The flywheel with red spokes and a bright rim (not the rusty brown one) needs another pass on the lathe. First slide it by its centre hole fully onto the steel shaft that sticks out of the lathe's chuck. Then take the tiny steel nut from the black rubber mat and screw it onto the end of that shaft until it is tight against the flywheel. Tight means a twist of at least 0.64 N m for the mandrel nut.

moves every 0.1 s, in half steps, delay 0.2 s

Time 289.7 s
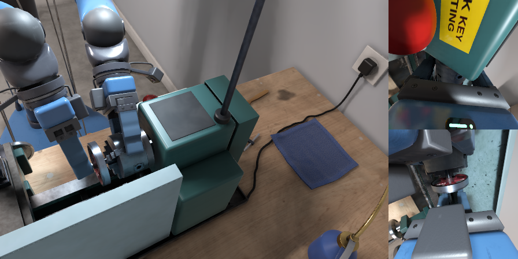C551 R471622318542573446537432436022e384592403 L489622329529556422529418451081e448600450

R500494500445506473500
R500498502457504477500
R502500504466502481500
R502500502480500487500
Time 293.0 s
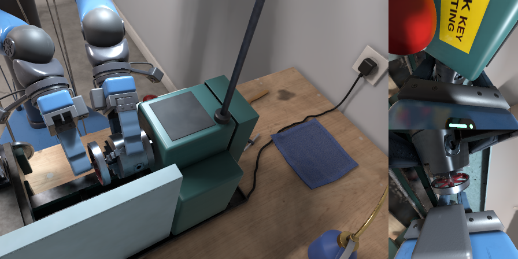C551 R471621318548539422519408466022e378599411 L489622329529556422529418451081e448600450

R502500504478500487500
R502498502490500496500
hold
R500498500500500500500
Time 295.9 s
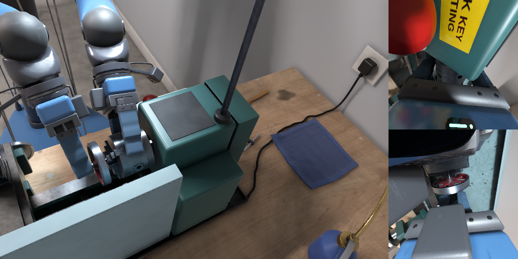C551 R471622318545559433529420448022e382595406 L489622329529556422529418451081e448600450

R502498502457502477500
R502498502464502481500
R500500502478500487500
hold
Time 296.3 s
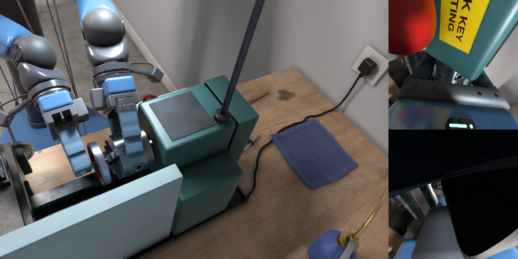C551 R471621318550528418514404476022e377600413 L489622329529556422529418451081e448600450

R500498500498500500500
hold
R500498500500502500478
hold
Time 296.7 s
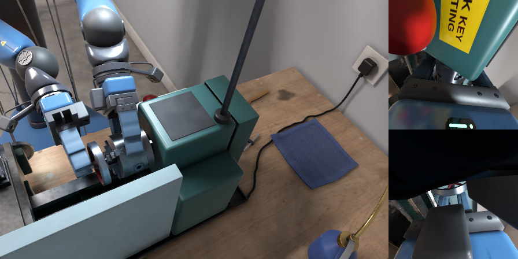C551 R471621318551521417511402482022e376601413 L489622329529556422529418451081e448600450

R500500500
R500500500506500504500
R498500500514498508500
R498500498526498513500
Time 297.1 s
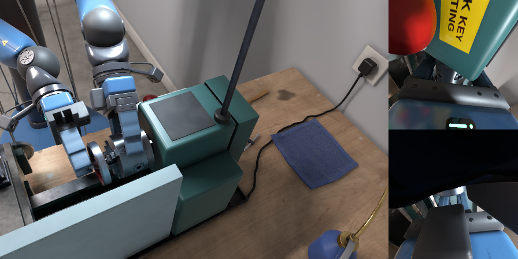C551 R471621318551522416511402481011e376601413 L489622329529556422529418451081e448600450

R498502498536498519500
R498502500543496523500
R498504498557494527500
R500504500569490532500
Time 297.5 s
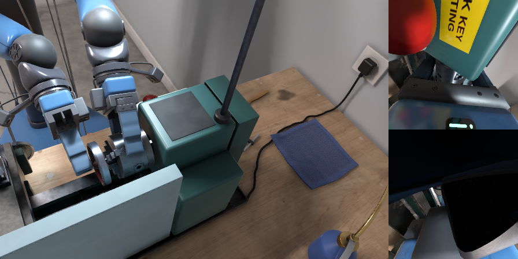C551 R471622318548545425522410461010e379598409 L489622329529556422529418451081e448600450

R498504500565490528500
R498502502553494521500
R496498502532498513500
hold
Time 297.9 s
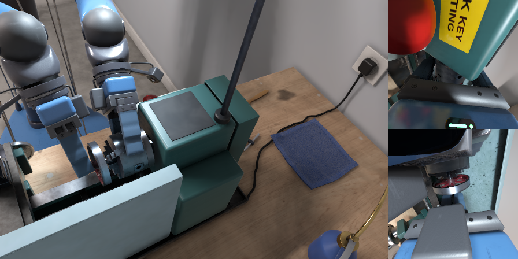C551 R471623319538584462543447427010e390584394 L489622329528556422529418451081e448600450

R498498500
R498498500500500500500
hold
R498498500500500500512
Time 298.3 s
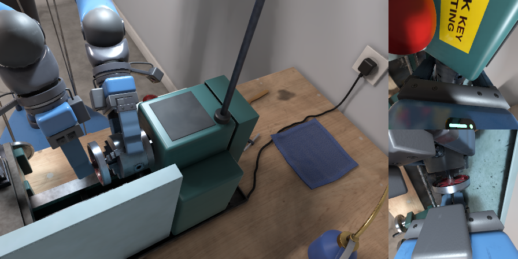C551 R471623319537587466544452424010e391581392 L489622329529556422529418451081e448600450

hold
hold
R498496500492500496500
R498496498482502494500
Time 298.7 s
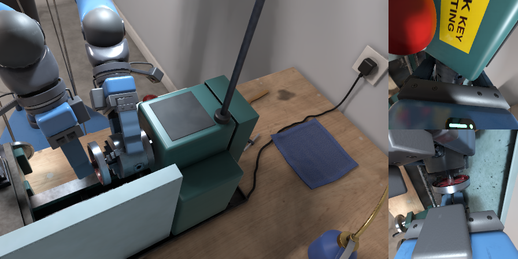C551 R471623319537587466544452424012e391581392 L489622329529556422529418451081e448600450

R500502498464506487500
R502498498445510479500
R500498500437510472500
R500496500439508470500
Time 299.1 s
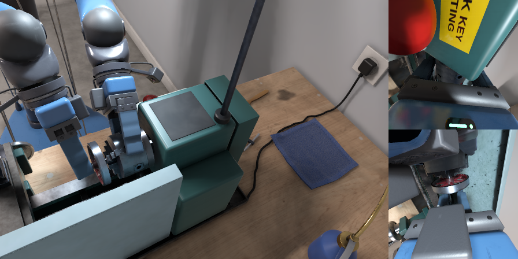C551 R471622318542571443535430438022e385591402 L489622329529556422529418451081e448600450

R498496500445506473500
R500496500455504477500
R502498502464502481500
R502500502476500485500
